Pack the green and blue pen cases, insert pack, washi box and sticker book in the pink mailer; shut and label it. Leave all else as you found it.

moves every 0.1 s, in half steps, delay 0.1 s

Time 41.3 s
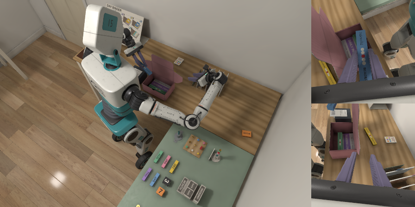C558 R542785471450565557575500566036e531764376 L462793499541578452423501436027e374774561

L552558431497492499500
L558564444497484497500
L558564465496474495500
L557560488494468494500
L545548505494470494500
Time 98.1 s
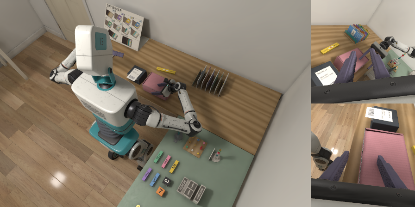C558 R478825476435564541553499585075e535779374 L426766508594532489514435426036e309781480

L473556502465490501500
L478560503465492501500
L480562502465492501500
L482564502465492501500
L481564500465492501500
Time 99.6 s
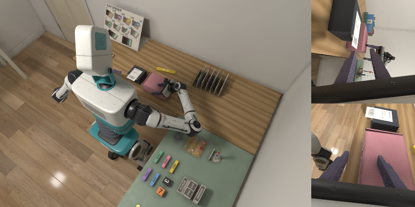C558 R478825476435564541553499585075e535779374 L412819509598516487519404522036e313797451

L496522501490498501500
L500508500
hold
L500500500
R500500500 L502500499
R500482500 L516502499
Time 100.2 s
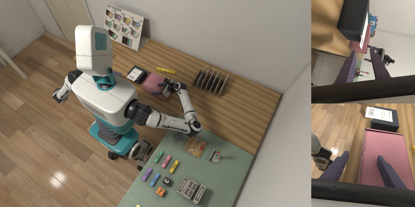C558 R478825476435564541553499585075e535779374 L412824509598516487519406528036e314798451

R505464503500500500490 L534504496
R521462512 L542506495
R538470520500500500473 L546506494
R555480529 L546508494
R565490532500500500492 L544508494
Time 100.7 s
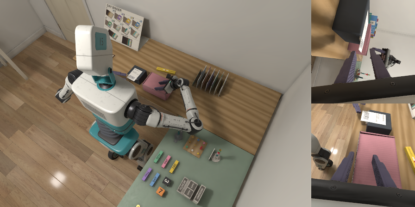C558 R484817479436564541553499585048e536777375 L422825507598516487519406528036e317801453

R557494528 L538506494
R542496520 L532504494e518514503
R523498512 L518504497
hold
hold
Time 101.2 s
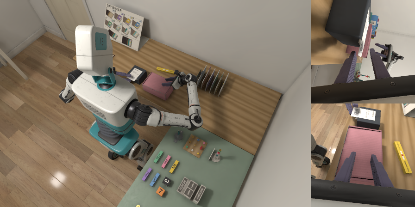C558 R496816484435564541553500585040e536776381 L430826506598516487519406528036e321804454

L498500501500500500464
hold
hold
hold
hold
hold
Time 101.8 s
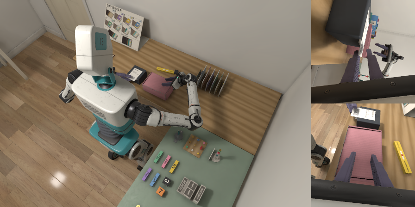C558 R496816484436564541553499584040e536776381 L430826506598516487519406528009e321804454

hold
hold
R508500504498500501490 L500492500
R513500508498500501479 L503476501
R516500512 L504454505
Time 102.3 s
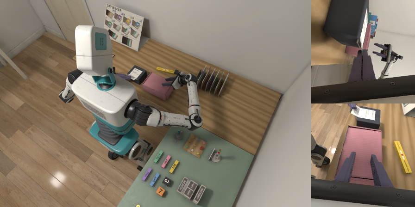C558 R496816484436565541554500584040e536776382 L430825507598516487519406528000e321804455

R518502511500500500479 L506444506
R518500509 L514438504498500501500
R516500510500500500492 L526440496496500501500
R516500510 L551452482497500503500
R513500508 L576468468495498504500e518506532
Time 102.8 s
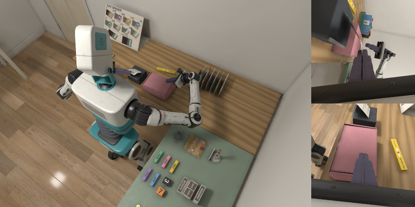C558 R501816487435565541553500585000e536776385 L434810507598517487520407530000e317800460

R508500506 L592478461493498504500e534516535
L598482457491498505500e545518543
L599488456491498505500e557524541
L599494456491498505500e572532530
L599500456491498505500e585540517
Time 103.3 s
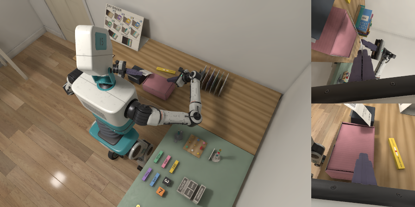C558 R503816489435565541553500585000e536776387 L459804497597520487524410536000e327804471

L596504459493496504500
L576506468495498504500
L551504476495500504500
L527504487
L509502495
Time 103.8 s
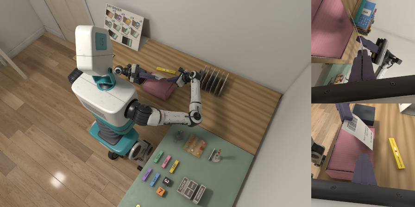C558 R503816489435565541553500585000e536776387 L481804487596523487526413542000e348812473

hold
hold
L498518501
R499500503 L498536501
R485504513 L497542497
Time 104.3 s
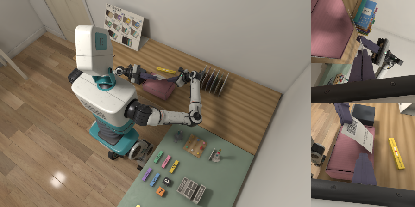C558 R503816489435565541553500585000e536776387 L482806486596523487527414543000e349813472

R468506525 L493542492
R458508534 L489542487
R457510537 L488538483
R460512533 L491536484
R467516527 L491530486
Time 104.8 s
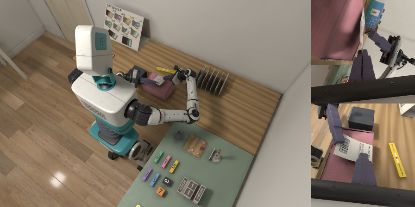C558 R494818496435565540553500585000e534778393 L480818484596523487527414543000e345813468

R478520517 L495518491501500502500
R486526509
R491526505 L499500498
R493524504 L499500498500500500513
hold
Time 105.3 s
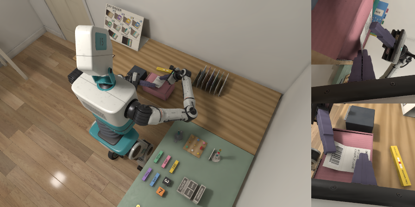C558 R488823500435565540553500585000e531781398 L479822482596524487527414542000e343813466

R501514497500502500500
hold
R501514496497500499500 L500500500
hold
L499500503
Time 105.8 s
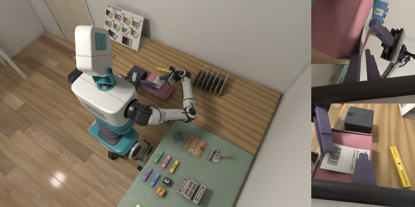C558 R488824501435563542554499584000e530782397 L478822482596524487527413542013e343813466

L485496505
L466492506
L456488506e454478508
R501512496 L454486508e450474509
R499498490 L454482512
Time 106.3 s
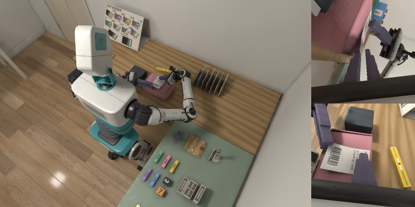C558 R488824501435563542554499584000e530782397 L472820483596524487527414542013e336810467

R492488482 L453472517500500500523
R480486471 L451456524
R475496462 L452446528500500500540
R482512470 L462454525499500498540
R491524484 L474468517499500498540
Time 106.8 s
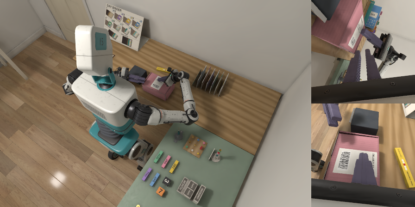C558 R484822495436564542554500584000e532781392 L458810488596524488527414542013e323801471

R496518493 L488484508500500500533
R498508494
R497496490 L501500502
R493484483
R481482472
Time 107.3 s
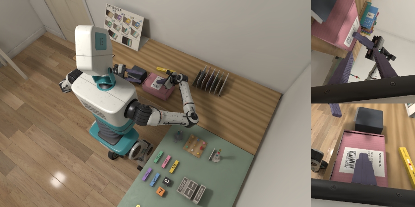C558 R483824492435564541554500584000e532782389 L455806490596524487527414543053e320798472

R476496464
R480514471
R491524484
R496518495
hold
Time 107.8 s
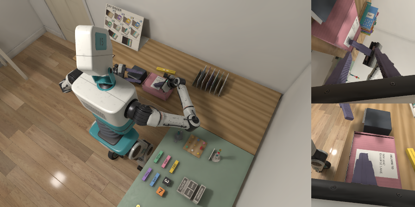C558 R478824485436564542554500584000e533782382 L455806490596524487527414542061e320798472

hold
hold
hold
R501488497e509486501
R505466496497500499514
R520440490
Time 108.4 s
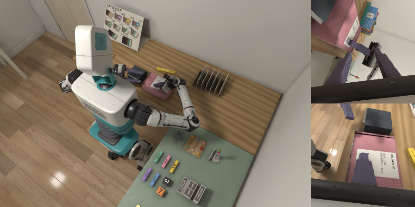C558 R478824484435564541554500584000e534781382 L455806490596524487527414543061e320798472

R533430477500500500534
R547428469
R552430467500498500523
R554432466
R551436467500500500507
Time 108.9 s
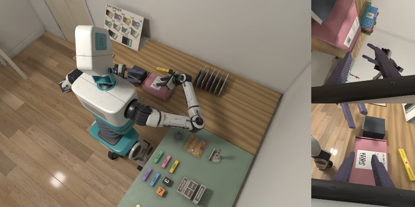C558 R488805478436564541554500584053e539772376 L455806490596524487527414542061e320798472

R540450475
R526466483
R512484492
hold
R500500500
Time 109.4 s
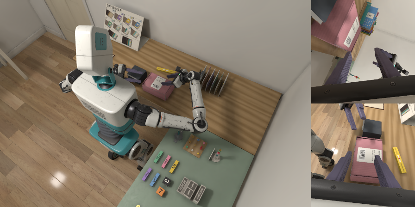C558 R497793472436564542554500584060e540765370 L455806490596524487527414543061e320798472

hold
hold
hold
hold
hold
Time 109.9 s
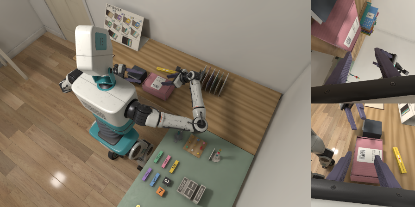C558 R497793472436564541554500584060e540765370 L455806490596524487527414543061e320798472

hold
hold
hold
hold
hold
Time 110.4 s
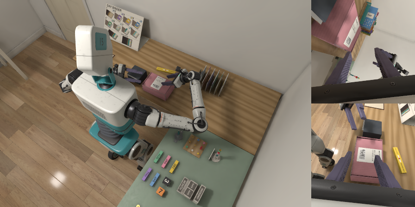C558 R497793472436564541554500584060e540765370 L455806490596524487527414543061e320798472

done
